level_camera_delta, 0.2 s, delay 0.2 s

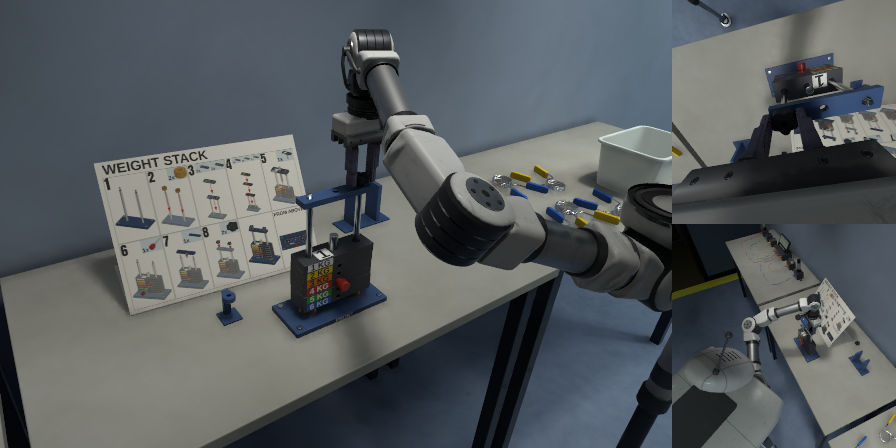R 61 374 845, 0 100 1, -81 0 -58, 34. Base. Camera 652, 2 49 87, 100 -4 0

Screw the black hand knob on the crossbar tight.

R500500499499502500519 B500500500
